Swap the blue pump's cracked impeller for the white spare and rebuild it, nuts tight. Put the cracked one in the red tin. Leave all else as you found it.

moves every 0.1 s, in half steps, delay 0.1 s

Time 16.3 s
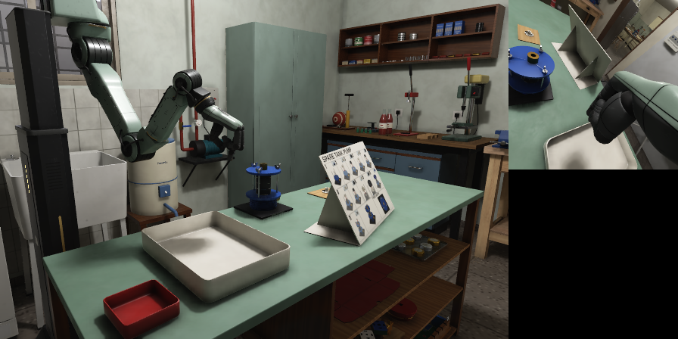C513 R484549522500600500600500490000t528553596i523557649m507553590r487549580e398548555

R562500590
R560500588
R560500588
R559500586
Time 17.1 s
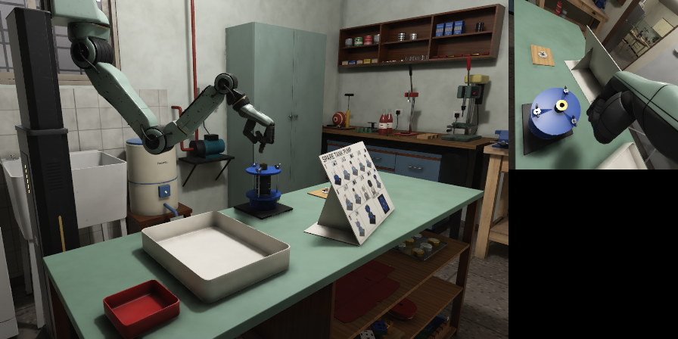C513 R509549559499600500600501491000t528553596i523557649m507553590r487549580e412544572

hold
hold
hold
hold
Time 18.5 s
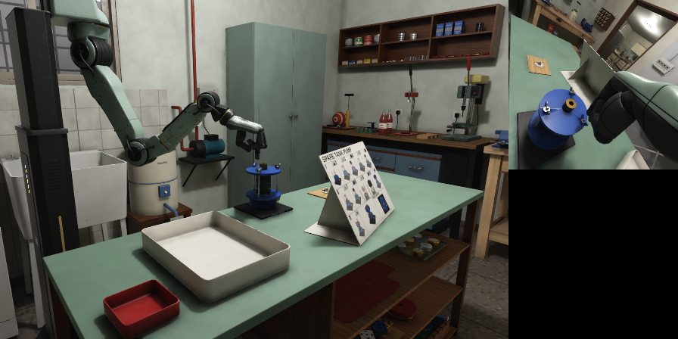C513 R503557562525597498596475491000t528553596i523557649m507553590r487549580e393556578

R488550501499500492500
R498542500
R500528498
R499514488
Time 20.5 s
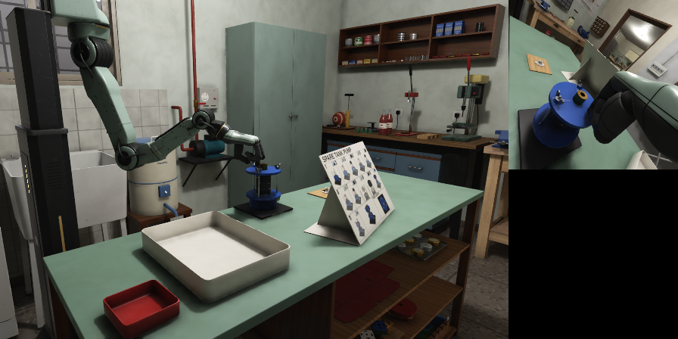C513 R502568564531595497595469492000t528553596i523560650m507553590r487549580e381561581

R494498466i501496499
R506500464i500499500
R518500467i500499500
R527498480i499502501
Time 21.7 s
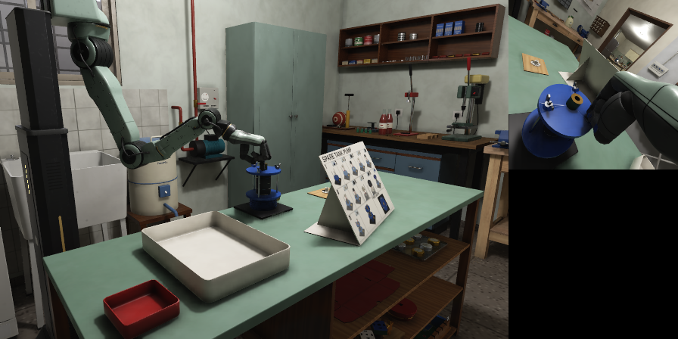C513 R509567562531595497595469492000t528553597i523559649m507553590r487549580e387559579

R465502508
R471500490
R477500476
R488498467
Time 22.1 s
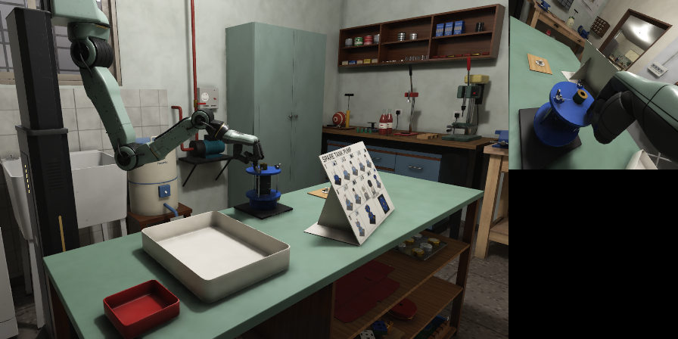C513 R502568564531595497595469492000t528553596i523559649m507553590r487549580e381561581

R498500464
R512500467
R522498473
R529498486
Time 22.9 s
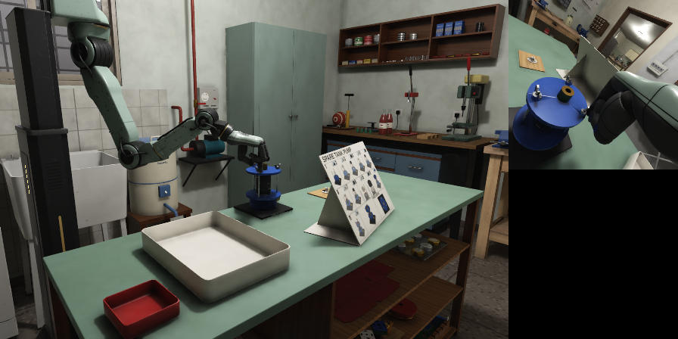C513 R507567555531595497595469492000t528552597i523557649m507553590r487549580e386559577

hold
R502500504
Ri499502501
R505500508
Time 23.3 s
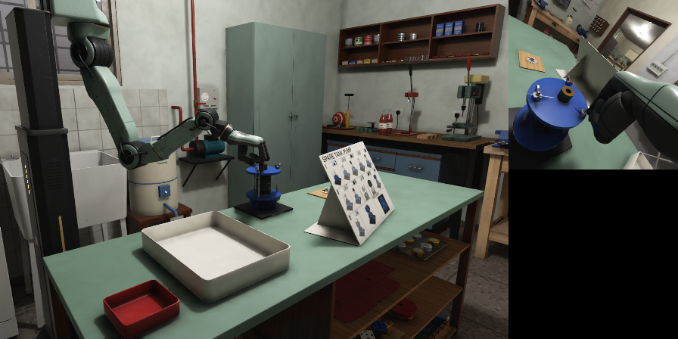C513 R507567555531595497595469492000t528553596i523559649m507553590r487549580e386559577

R513500515i500502500
R514500525
R506500534i499503501
R492500536
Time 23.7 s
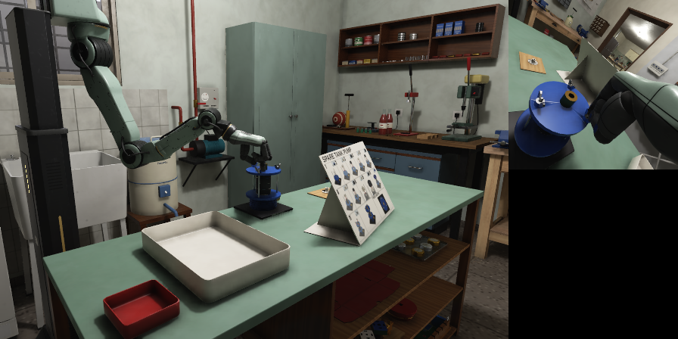C513 R509567559531595497595469491000t528553596i523558649m507553590r487549580e387559578

R478500531
R471498520i500498500
R468500506i500498499
R472500492i501495499
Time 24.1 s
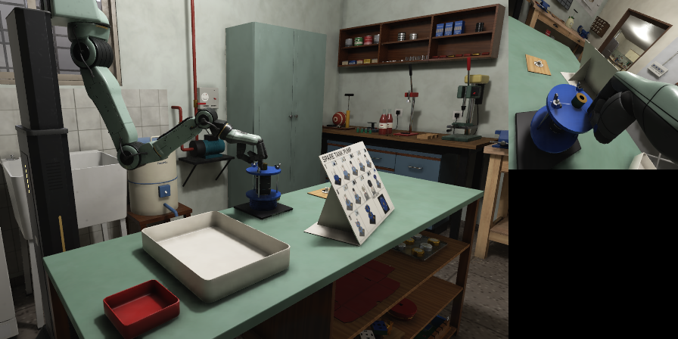C513 R505567564531595497595469492000t528553596i522563650m507553590r487549580e384560581

R477500478i501491497
R486498471i501493498
R498500466
R512500467
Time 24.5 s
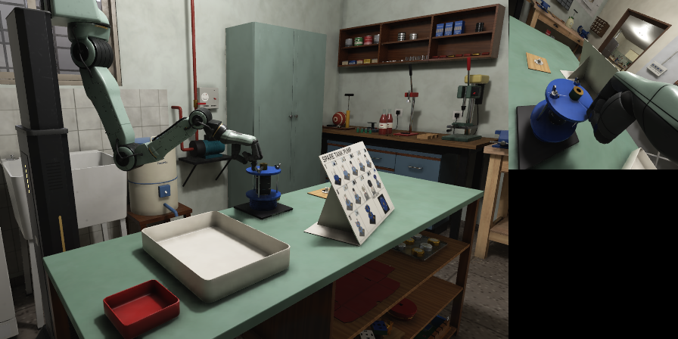C513 R501567560531595497595469492000t528553596i523556648m507553590r487549580e380561580

R522500471
R529498484
R532498496
R529498510i499505502
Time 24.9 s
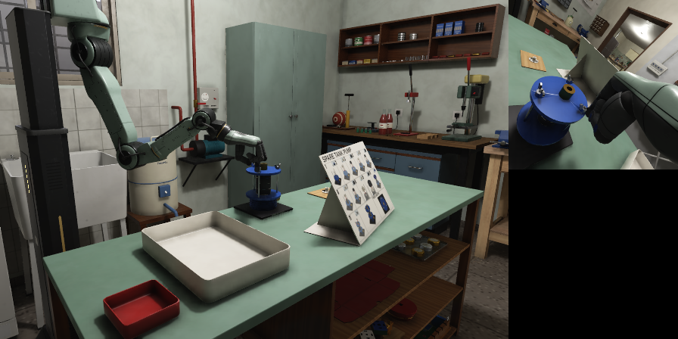C513 R505567555531595497595469492000t528553596i524553647m507553590r487549580e384560577

R523500523
R512500535i499505501
R499500540
R486500535
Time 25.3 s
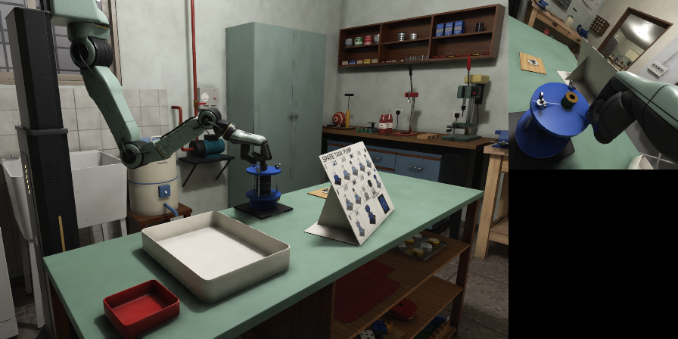C513 R509567560531595497595469491000t528553596i523558649m507553590r487549580e388558578

R474500526i500502500
R469502514
R468500498
R473498484
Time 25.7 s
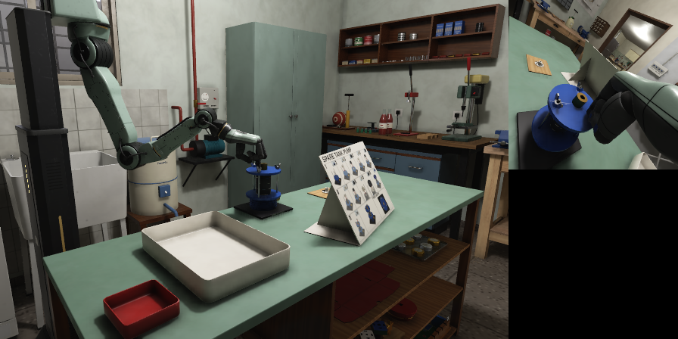C513 R504567564531595497595469492000t528553596i523559649m507553590r487549580e383560581

R482500473
R492500467i499502501
R504500466
R518500469i499502500
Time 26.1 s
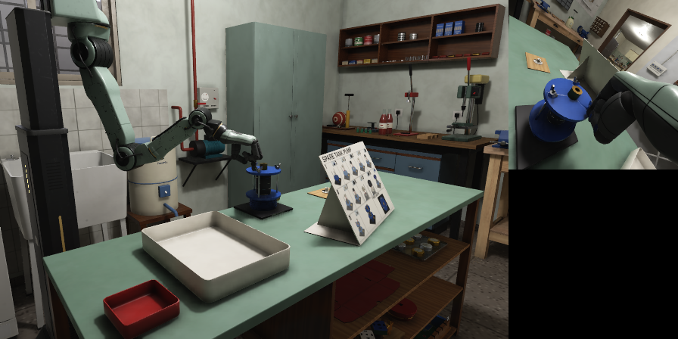C513 R501567559531595497595469492000t528553596i523559649m507553590r487549580e380561580

R527498480i500499500
R531500492i500498500
R530498506i500497499
R523498516i500499500
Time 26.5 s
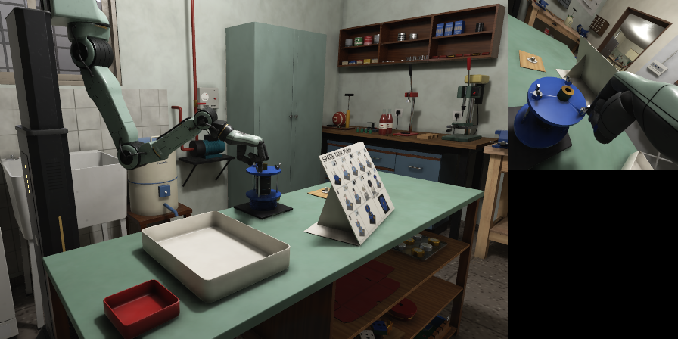C513 R507567555530595497595469492000t528553596i523559649m507553590r487549580e386559577

R513498521
R505500520i500501500
R499500518
R497500516
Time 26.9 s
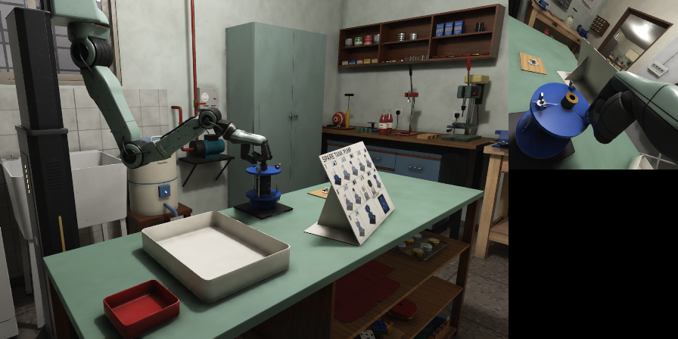C513 R510567559531595497595469492000t528553596i523558649m507553590r487549580e388558578

R495500512
R496500506
R498500502
hold
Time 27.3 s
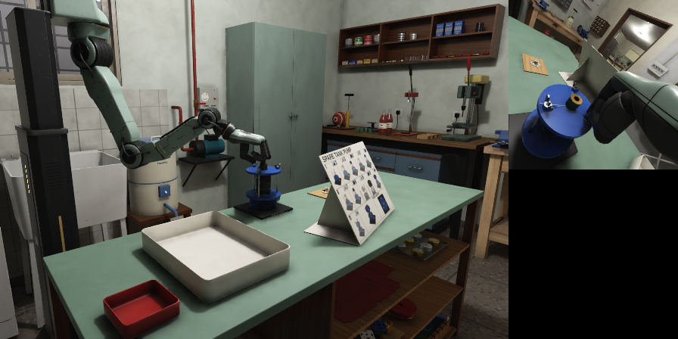C513 R509567561531595497595469492000t528553596i523558649m507553590r487549580e387559579

hold
R500484500
R500468502
R505464508
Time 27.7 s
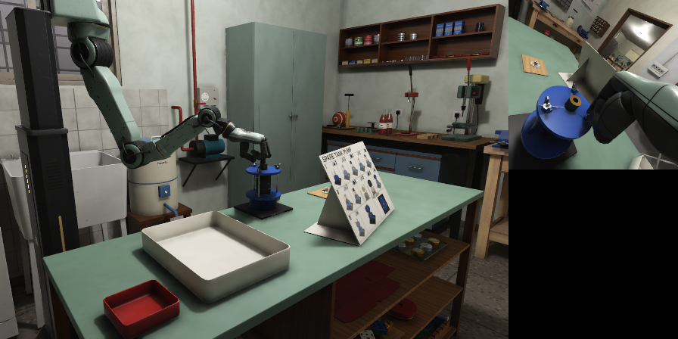C513 R509566562531595497595469492000t528553596i523558649m507553590r487549580e387559579

R513470519
R529482540
R542494559
R542502561
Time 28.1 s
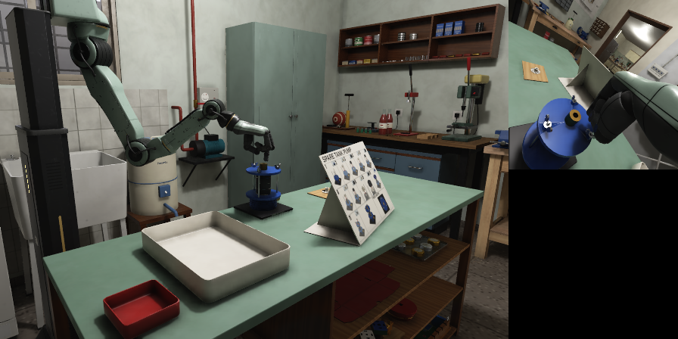C513 R512559566531595497595469492000t528553596i523558649m507553590r487549580e392557580

R535506552
R520522533
R507536512
R502536504
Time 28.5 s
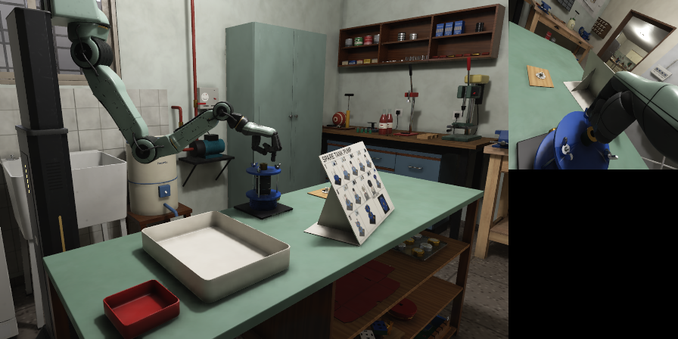C513 R520563578530595497595470492000t528553596i523558649m507553590r487549580e397555584

R500528498
R499516488
R498506476
R502500474
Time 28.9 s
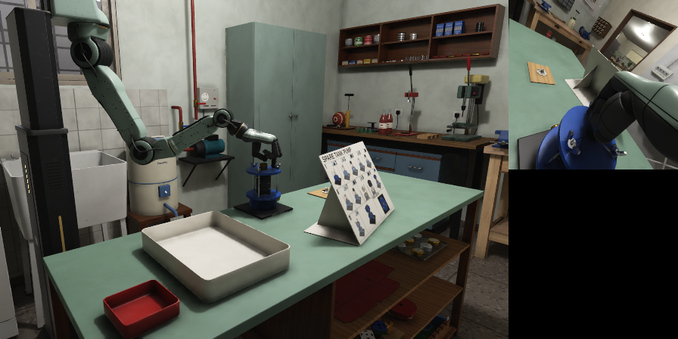C513 R520568576531595497595469492000t528553596i523558649m507553590r487549580e394556584

R510498477i499503501
R522498477i499504502
R527500484
R530500494i499503501
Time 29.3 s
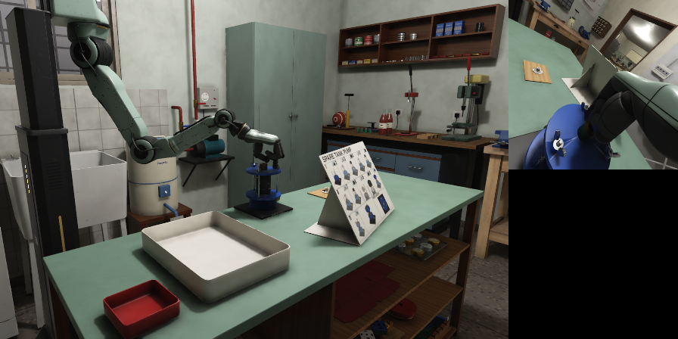C513 R523568571530595497595469492000t528553596i524555648m507553590r487549580e396555582

R532498508
R523498524i500502501
R510498535
R498500538i500502501
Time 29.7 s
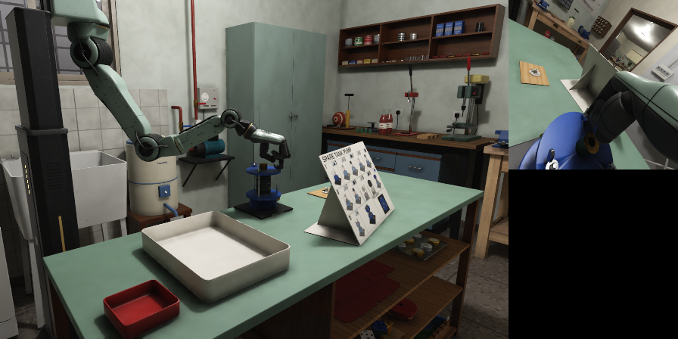C513 R528568572531595497595469492000t528553596i523557649m507553590r487549580e401552582

R486500535
R474500528
R469500516i500498499
R468498500i500497499
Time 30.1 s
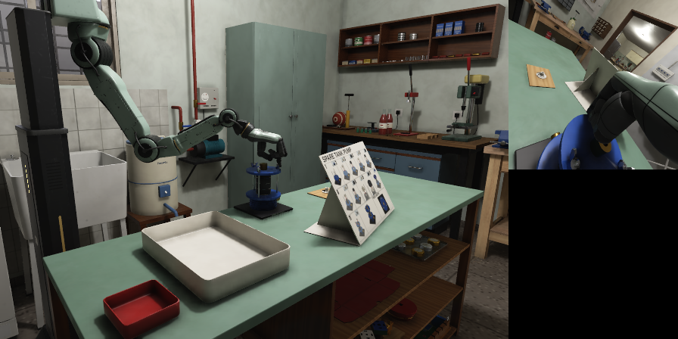C513 R524568580531595497595469492000t528553596i523560650m507553590r487549580e398554585

R471498484
R482500471
R494500464
R506500464
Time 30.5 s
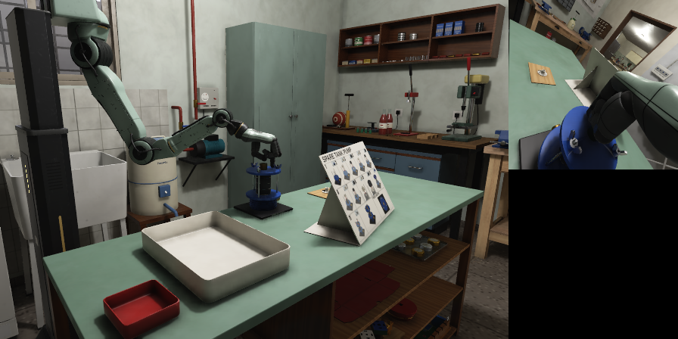C513 R519568576531595497595469492000t528553596i523557649m507553590r487549580e394556584

R516500467
R526500478
R533498490
R532498504i499503501
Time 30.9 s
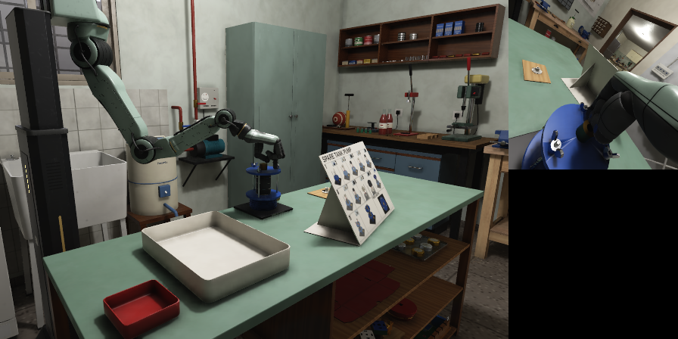C513 R523568571530595497595469492000t528553597i524555648m507553590r487549580e397554582

R527500516i499504501
R516500529
R506498536i499503501
R492500538i499503501
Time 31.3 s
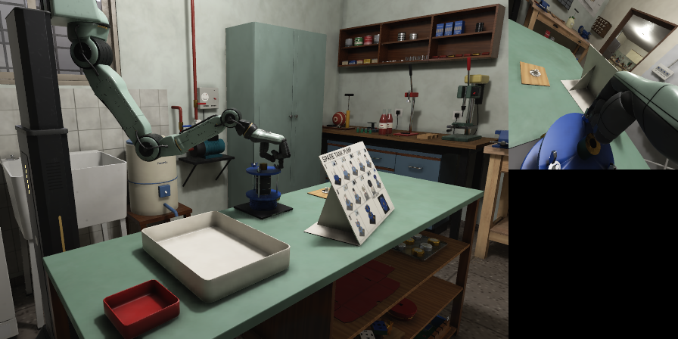C513 R528568573531595497595469491000t528553597i523557649m507553590r487549580e401552582

R480500535
R470500524
R467500508i500497499
R471500490
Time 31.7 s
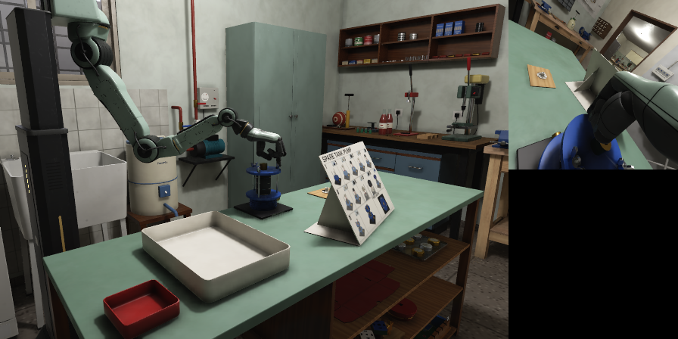C513 R524567580531595497595469492000t528553596i522562650m507553590r487549580e398554585

R477498478
R486500469
R498500466i500497499
R512500467i500497499
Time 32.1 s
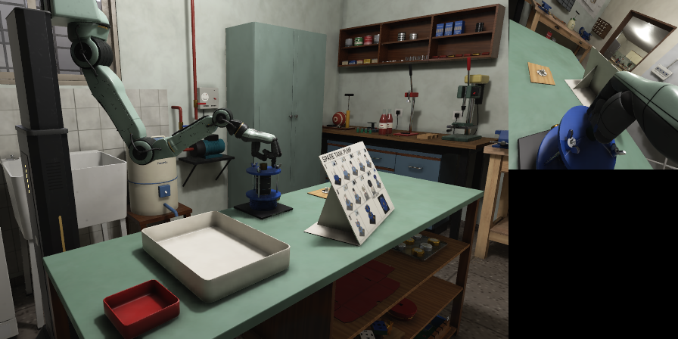C513 R519567576531595497595469492000t528553596i523559649m507553590r487549580e394556584

R520498473i500496499
R515500485
Ri499502501
R502498498
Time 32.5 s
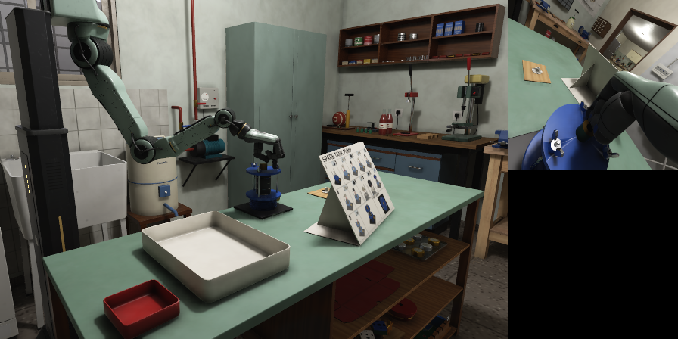C513 R522568571531595497595469492000t528552597i524554648m507553590r487549580e397555582

Ri499503501
R504500498
R516500499
R526500500i499505502
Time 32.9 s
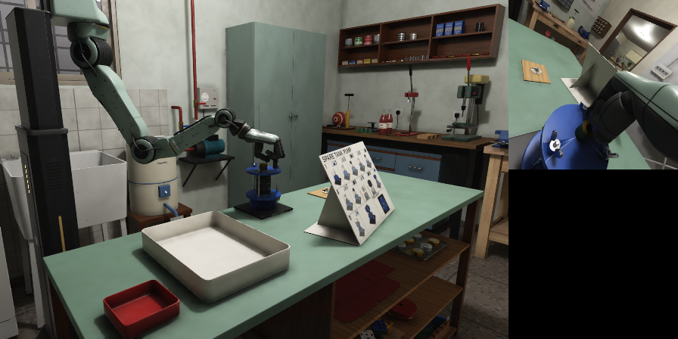C513 R523567571531595497595469492000t528553596i524554648m507553590r487549580e397554582

R528500508i499506502
R523500520i499505502
R512500531i499504501
R502500538
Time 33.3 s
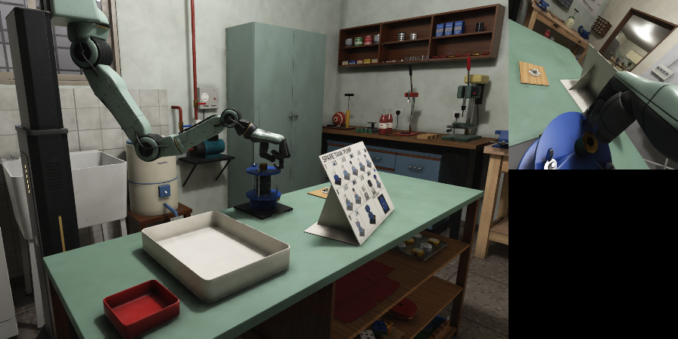C513 R527567572531595497595469492000t528553596i523558649m507553590r487549580e401552582

R490500535
R478500531i500496499
R471500518i501494498
R470498506i501494498
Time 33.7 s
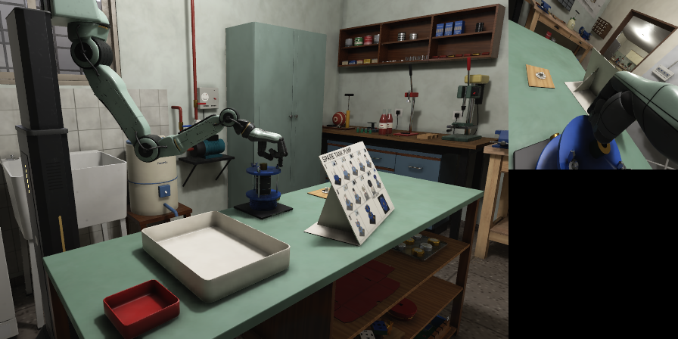C513 R525567580531595497595469492000t528553596i522563650m507553590r487549580e399553585

R472500492i500499500
R477500478i500498499
R486500469i500501500
R498500466
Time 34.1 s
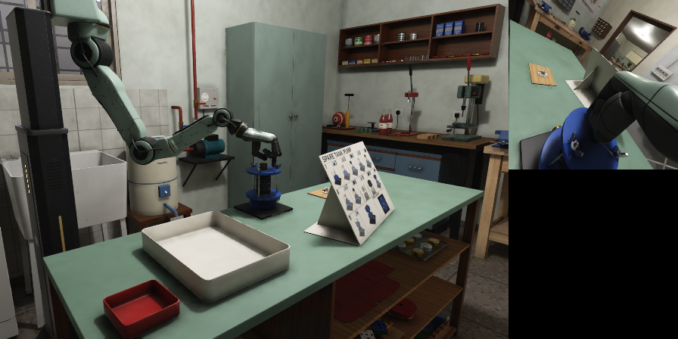C513 R520567577531595497595469492000t528553596i523559649m507553590r487549580e394556584

R510498467i499503501
R520498469i500497499
R527500480i499503501
R533500492i499502500
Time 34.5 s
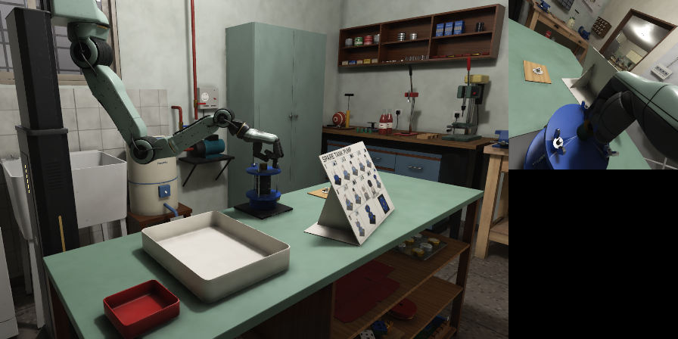C513 R522567571531595497595469492000t528553596i524555648m507553590r487549580e396555582

R532500506i499502500
R525500518i499503501
R514500529i499504502
R504500538i500497499
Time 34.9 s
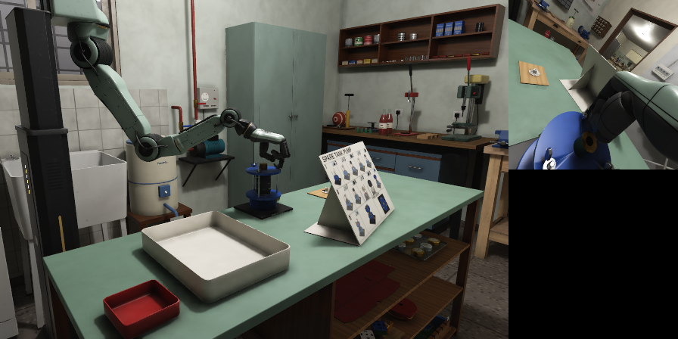C513 R528567572531595497595469492000t528553596i523557648m507553590r487549580e401552582

R492498538i500499499
R482500531i500497499
R473500522
R467500508i502488496
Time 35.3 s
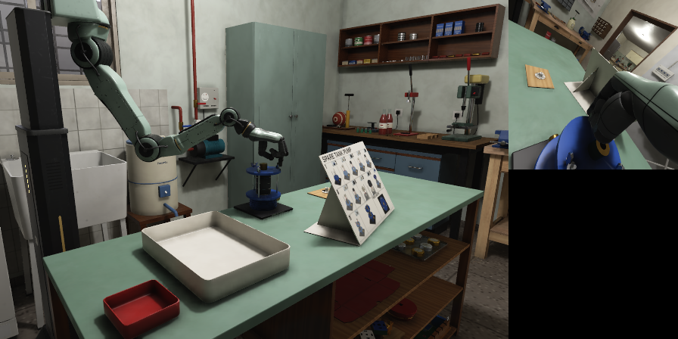C513 R526567579531595497595469492000t528553596i523560649m507553590r487549580e400553585

R470498492i502487495
R475498480i502489495
R486500473i500502501
R496502470i499507503
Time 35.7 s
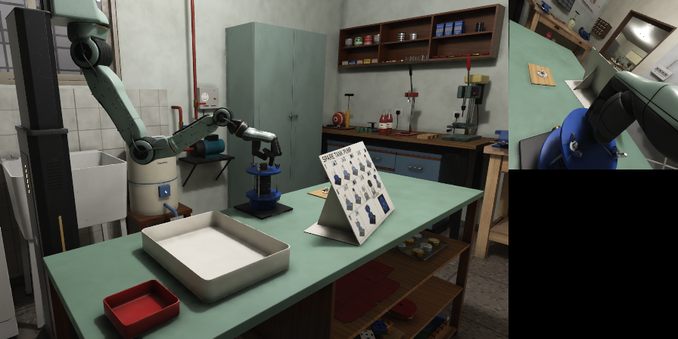C513 R520567577531595497595469492000t528553596i525548645m507553590r487549580e395556584

R508500470i499508503
R518500473i499504502
R525500484i499503501
R529498492
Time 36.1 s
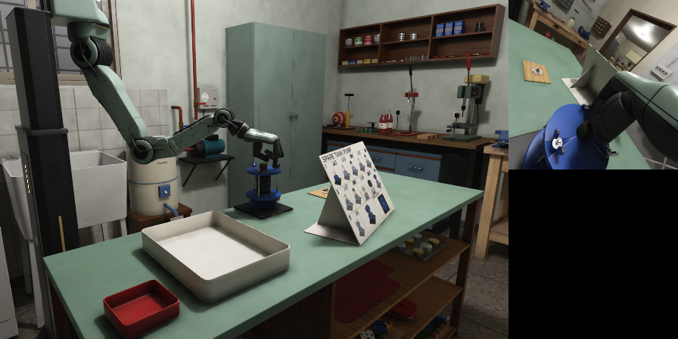C513 R522567571531595497595469492000t528553596i523557649m507553590r487549580e396555582

R528498504
R525500516
R516500527
R506500534
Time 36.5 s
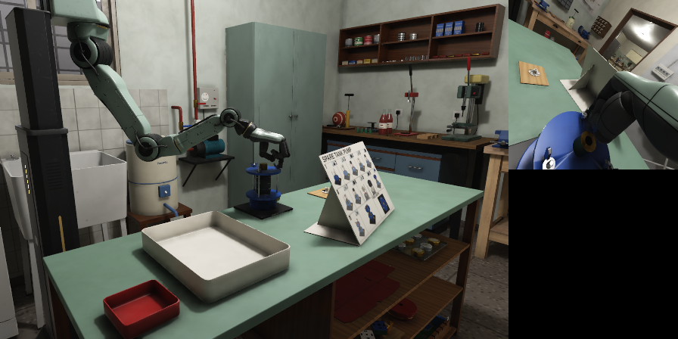C513 R528567572531595497595469492000t528553596i523556648m507553590r487549580e401552582

R498500532i500503501
R488500525i500499500
R485498517i500498500
R485500511i500499500
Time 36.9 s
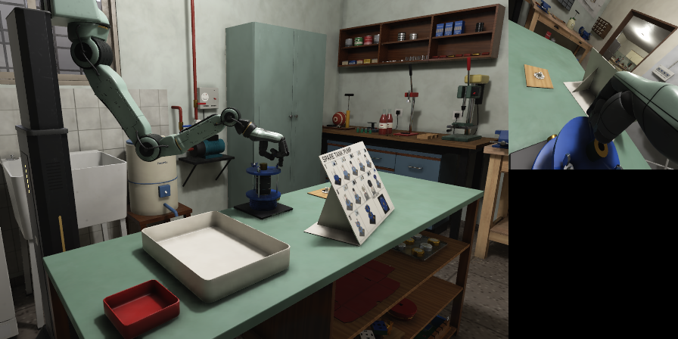C513 R527567579531595497595469492000t528553596i523558649m507553590r487549580e400553584

R490500505
R492500503
hold
hold
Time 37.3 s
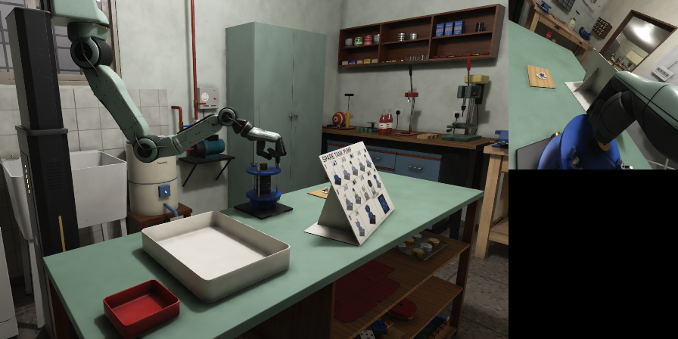C513 R524567580531595497595469492000t528553596i523558649m507553590r487549580e398554585

hold
R500484500
R498468500
R490464501
